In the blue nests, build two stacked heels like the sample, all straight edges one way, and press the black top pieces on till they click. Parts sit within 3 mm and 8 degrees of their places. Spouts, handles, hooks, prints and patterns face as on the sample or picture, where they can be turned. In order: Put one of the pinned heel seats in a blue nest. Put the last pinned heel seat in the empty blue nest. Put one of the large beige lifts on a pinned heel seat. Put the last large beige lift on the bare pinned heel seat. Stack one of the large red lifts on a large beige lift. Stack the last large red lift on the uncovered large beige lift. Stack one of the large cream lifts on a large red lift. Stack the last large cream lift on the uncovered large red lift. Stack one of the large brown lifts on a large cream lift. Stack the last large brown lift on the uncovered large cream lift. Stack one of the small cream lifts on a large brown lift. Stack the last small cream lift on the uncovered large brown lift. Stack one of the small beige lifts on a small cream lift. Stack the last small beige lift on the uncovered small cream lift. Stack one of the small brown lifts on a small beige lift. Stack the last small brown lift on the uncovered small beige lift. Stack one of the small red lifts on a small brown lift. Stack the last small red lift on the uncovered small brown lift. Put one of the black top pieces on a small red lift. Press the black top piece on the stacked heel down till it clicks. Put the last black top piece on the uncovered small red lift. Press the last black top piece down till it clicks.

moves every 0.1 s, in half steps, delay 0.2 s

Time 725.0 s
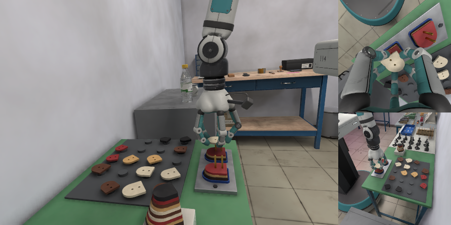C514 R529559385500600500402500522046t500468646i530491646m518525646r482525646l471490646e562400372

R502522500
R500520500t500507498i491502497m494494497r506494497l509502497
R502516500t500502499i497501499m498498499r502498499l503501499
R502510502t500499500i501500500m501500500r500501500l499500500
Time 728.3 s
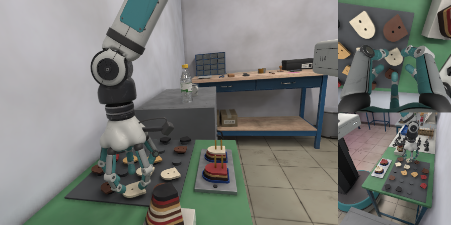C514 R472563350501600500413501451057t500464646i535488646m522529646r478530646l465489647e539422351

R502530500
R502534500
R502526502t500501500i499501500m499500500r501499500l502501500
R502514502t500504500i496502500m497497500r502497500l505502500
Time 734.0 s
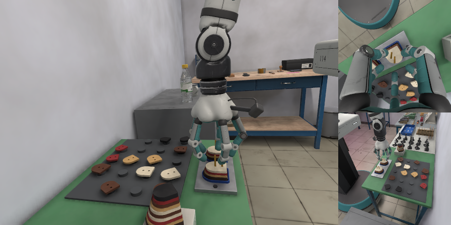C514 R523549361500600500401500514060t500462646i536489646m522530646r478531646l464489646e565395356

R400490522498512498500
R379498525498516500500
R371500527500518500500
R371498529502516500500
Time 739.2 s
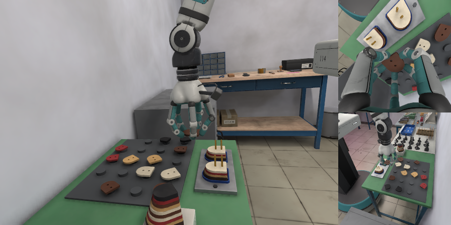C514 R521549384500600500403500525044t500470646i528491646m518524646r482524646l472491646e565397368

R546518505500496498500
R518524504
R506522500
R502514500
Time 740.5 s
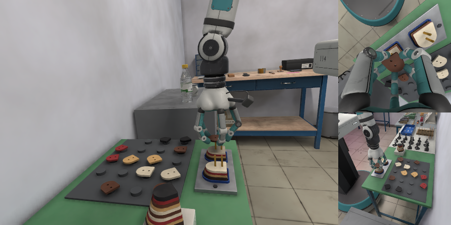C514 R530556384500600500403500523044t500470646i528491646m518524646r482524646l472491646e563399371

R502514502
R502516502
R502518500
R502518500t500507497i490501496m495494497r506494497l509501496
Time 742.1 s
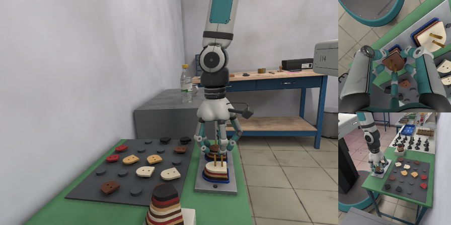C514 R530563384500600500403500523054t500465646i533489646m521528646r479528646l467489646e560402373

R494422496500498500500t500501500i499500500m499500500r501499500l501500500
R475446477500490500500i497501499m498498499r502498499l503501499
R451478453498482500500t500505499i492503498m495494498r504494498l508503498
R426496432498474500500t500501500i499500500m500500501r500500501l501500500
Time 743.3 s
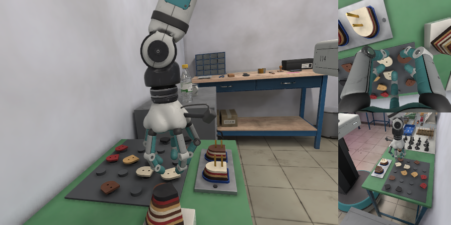C514 R493560350501600500402501479052t500466647i532489646m520528647r480527646l468490646e546412350

R498504498
R500500502498500502500
hold
hold
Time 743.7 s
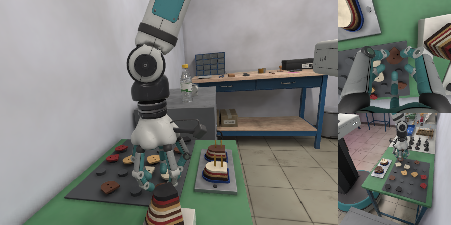C514 R490562348500600501403501476052t500466647i532489646m520528647r480527646l468490646e544414349

hold
R502514502
R502530502
R502532502
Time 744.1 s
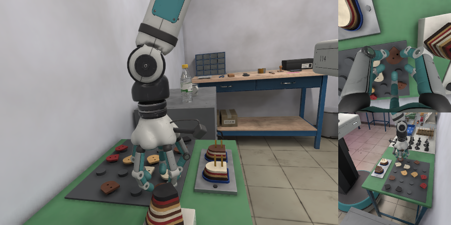C514 R490564348500600500403500476052t500466647i532489646m520528647r480527646l468490646e544414350

R502524500t500502500i499500500m499498500r501499500l501500500
R502514500t500505500i496501500m497496500r503497500l504501500
R502506502t500505500m497496500
R502500502t500505500i496502500m497496500r503497500l504501500
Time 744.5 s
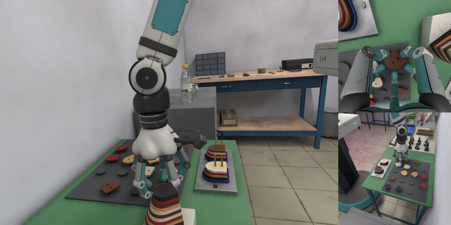C514 R490569348500600500403500476051t500467647i532489646m520527647r480527646l469490646e541419349

Rt500501499i499500500m499498499r500499500l501500500
Rt500504498i494502498m496494497r503495498l506502498
Rt500508497i490503496m493490495r506491496l510503496
Rt500510496i487504494m492488494r508490494l513504494
Rr507490495
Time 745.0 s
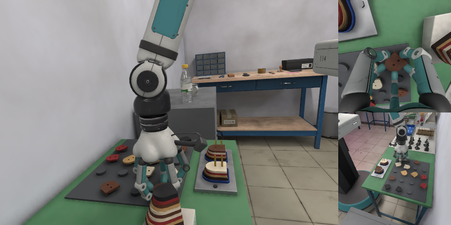C514 R490570348500600500403500476045t500470647i529490647m518525647r482524646l471490647e541419349

R502496502
R502480502r506491496
R502460502500498500500m494488495
R508432504500494500500
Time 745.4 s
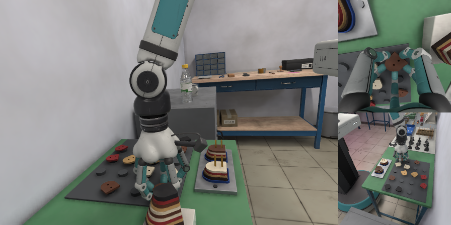C514 R490569348500600500403500476043t500471646i529491646m517525646r483524646l472491646e542418349

R520414508500486500500
R548426519500466500500
R577452530500446500500
R597478538500430500500
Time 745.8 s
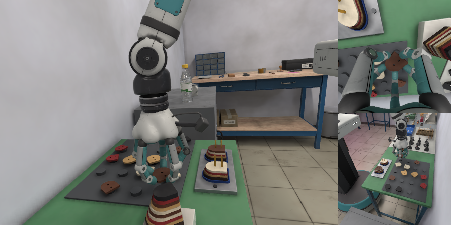C514 R492555349500600500405500468043t500471646i529490646m517525646r483524646l472491646e552406351

R605492540500422500500
R601500538500426498500
R589500534500434498500
R561504525500456500500
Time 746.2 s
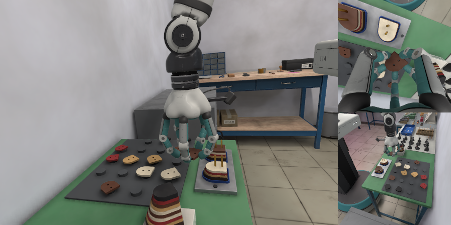C514 R513551357500600500433500425043t500471646i529490646m517525646r483524646l472491646e562397355

R532508513500476500500
R512514506
R504516502m495488495r505490496
R502510500
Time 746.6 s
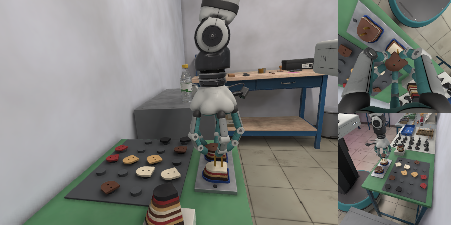C514 R524553361500600500457500410043t500471646i529490646m517525646r483524646l472491646e564396357

hold
R502500502
hold
hold
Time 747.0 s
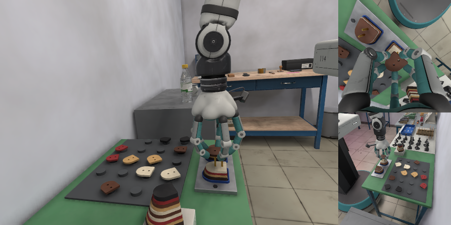C514 R524554361500600500457500410043t500471646i529490646m518524646r483524646l472491646e562397357

R502502500
R502506500
R502508502
R502508502i487503495r505491496l512502496
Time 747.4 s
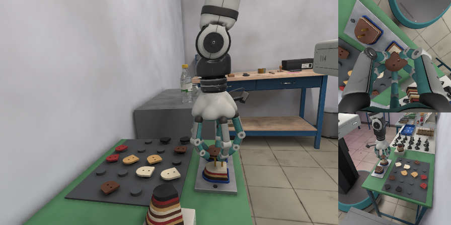C514 R524555361500600500457500410043t500471646i529490646m518524646r483524646l472491646e561398357

R502508502
R502510500
R502516500
R502518502
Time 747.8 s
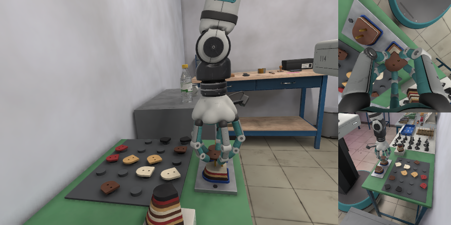C514 R524557361500600500457500410043t500470646i529490646m518524646r483523646l472490646e559399357

R502518502
R502518502t500507497i490503496m496491496r504493497l509502496
R500514500t500502499i496501499m499497499r501498499l503501499
R500510500t500499500i501500500m500501500r500501500l499500500
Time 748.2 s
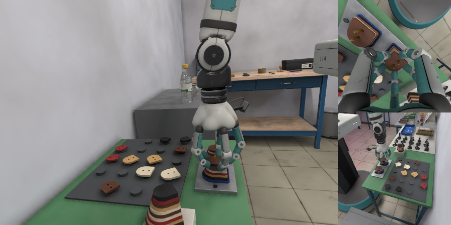C514 R524562361500600500457500410043t500470647i529490646m518524646r483524646l472490646e556402358

hold
R502500502m500501500r499501500
Rt500499500i501500500m501500500l499500500
Rt500497500i503499500m502502500r498502500l497499500
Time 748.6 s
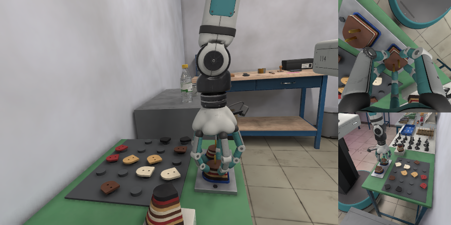C514 R524563361500600500457500410047t500468647i531490647m519526647r482525646l470490647e554403358

Rt500496500i504498500m503503500r498503500l496498500
Ri503499500l497499500
R502496502t500498500i501500500
R502482502r499501500
R502462500
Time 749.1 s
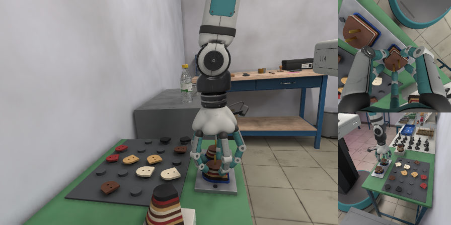C514 R524563361500600500457500410054t500465647i534488647m521529647r480528646l467489647e555403358

R500434500
R494418502500506500500
R476434507500524500500
R452464511500542500500
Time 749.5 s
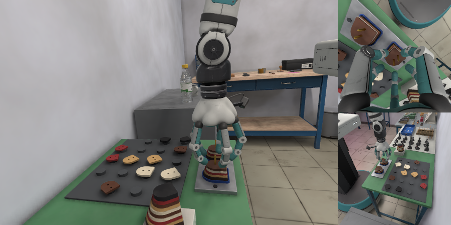C514 R523551361500600500455500411055t500464647i534489647m521529647r479529646l466489647e565395357

R428488516500560500500
R412498518500574500500
R406504518500580500500
R406510518500582500500
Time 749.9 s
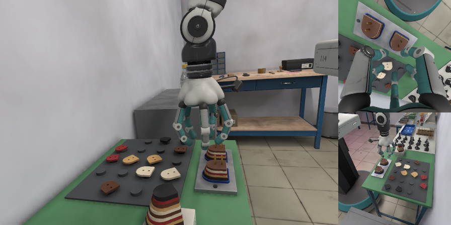C514 R512546363500600500428500431056t500464647i534489647m521529647r479529646l466489647e562397357

R408528520500582500500
R408548520500580502500
R412558518500576502500
R424556516500568502500
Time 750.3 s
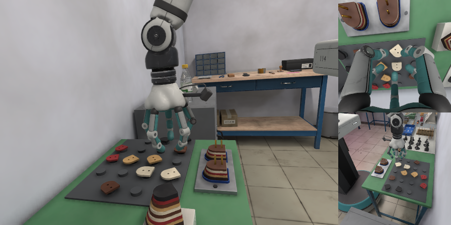C514 R489553368501600500400501491056t500464647i534489647m521529647r479529646l466489647e549409360

R448540511500546502500
R474522507500526502500
R492508504
R498502502
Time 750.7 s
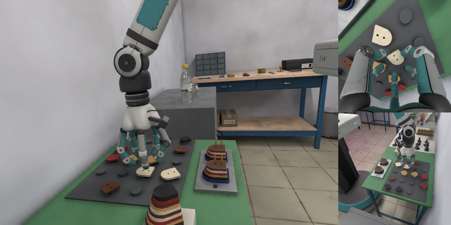C514 R477562370501600500404501527056t500464647i534489647m521529647r479529646l466489647e541420361

hold
R502498500
hold
hold
R502514500500494500500
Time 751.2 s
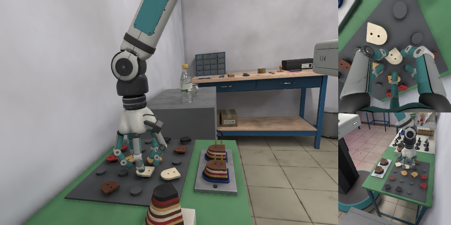C514 R476562370500600500404500528056t500464647i534489647m521529647r479529646l466489647e540421361

R502530498500488500500
R504534498
R502524500t500502500i498501500m499498500l502501500
R502514502t500505500i495502500m497496500r502497501l505502500
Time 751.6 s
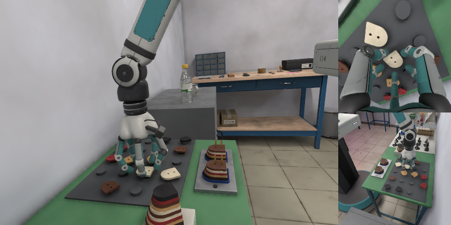C514 R476568370501600500403501523056t500464647i534489647m521529647r479529646l466489647e538424361

Rt500505500r504494501
Rt500505500i495501500m497496500r503496500l505502500
Rt500505500i495501500m497496500r503495500l505502500
Rt500505500i495501500m497496500r503496500
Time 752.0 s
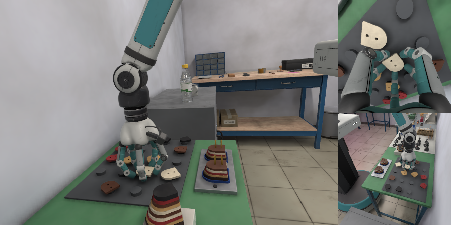C514 R476570370500600500403500523046t500469647i530490647m519525647r482525647l471491647e537425362

Rt500503498i496501498m497496498r504495498l504501498
Rt500506497i491503496m494492496r506491495l509502496
Rt500509495i487504493m492489493r509488492l513504493
R502496502i488504494m492490494r508489493l512504494
R502482502m493491495r508490495
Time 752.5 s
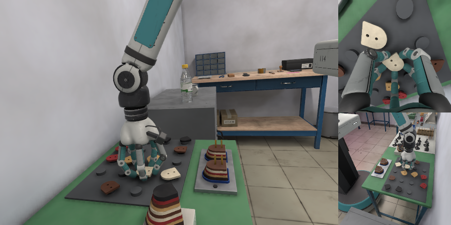C514 R476570370500600500403500523042t500471647i528491646m517523647r483523647l473491646e537425362

R502462502l511503495
R504430502
R512410504
R536408511
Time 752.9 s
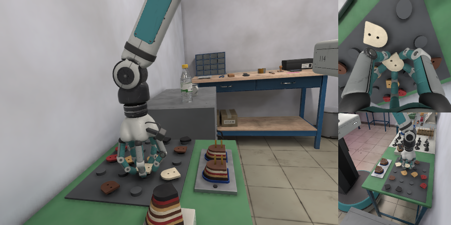C514 R477564370500600500403500523041t500471646i527491646m517523646r483523646l473492646e541420361

R564424519
R595454526
R613484531
R619498535
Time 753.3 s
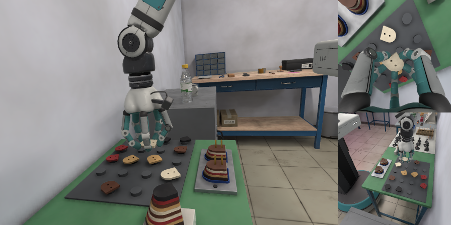C514 R489546373500600500403500523041t500471646i527492646m517523646r483523646l473492646e553405362

R619500535500498500500i489502495l512502495
R619502535
R615506533
R595522526
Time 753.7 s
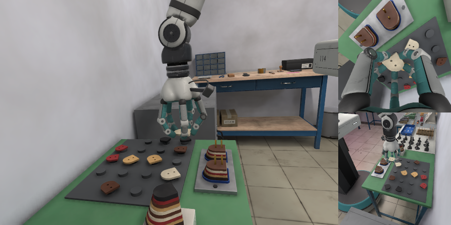C514 R511546379499600500403499522041t500471646i528491646m517523646r483523646l473491646e565396366

R570536518
R538534511
R514522506
R504510502
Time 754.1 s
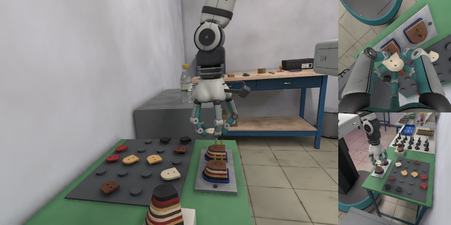C514 R530553384500600500402500522041t500471646i528491646m517523646r483523646l473491646e567396370

R502502500
hold
hold
R500504500
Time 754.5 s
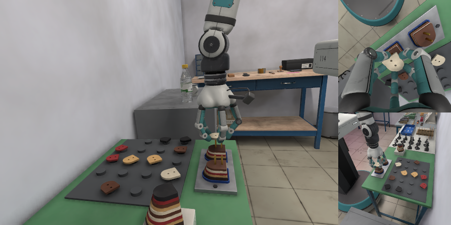C514 R530554384500600500402500522041t500471646i528491646m517523646r483523646l473491646e566397370

R500510502500502500500
R500510502m492492495l512501495
R502508500
R502510500
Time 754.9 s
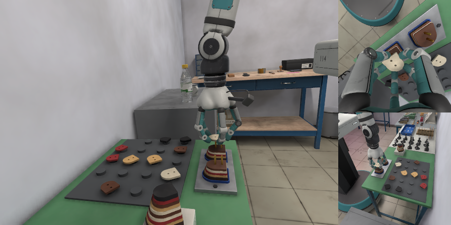C514 R530556385500600500403500523041t500471646i528491646m517523646r483523646l473491646e564398371

R502514500
R502518502
R502518500t500507497i491501497m495494497r506493496l509502497
R502516500t500502499i497500499m498498499r502497499l503501499
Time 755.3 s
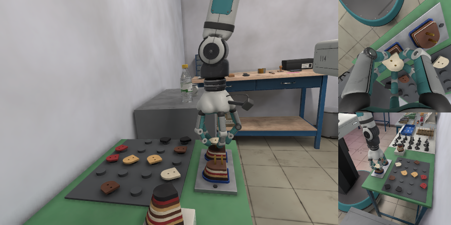C514 R530559385500600500403500523041t500471646i528491646m517523646r483522646l473491646e562400372

R500512500t500499500i501500500m500501500r500501500l499500500
hold
R502500502m500501500r500501500
Rt500499500i501500500m500501500r500501500l500499500
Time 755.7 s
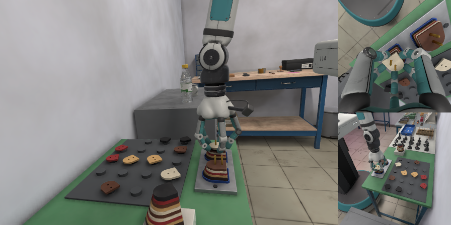C514 R530562385500600500403500523045t500469646i529491646m518524646r482524647l471491646e559402373

Rt500497500i503499500m502502500r498502500l497499500
Rt500497500i503499500m502503500r498502500
Rm502502500r498503500l497499500
R502496500
R502480500t500499500m501501500r499502500l498500500
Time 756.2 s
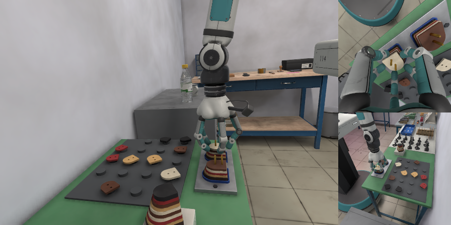C514 R530562385500600500403500523051t500466646i532490646m520527646r480526647l469489646e559402373

R502458500t500498500i502499500m501502500r499502500l498500500
R496432498500498500500
R488422492500494500500
R461446477500482500500
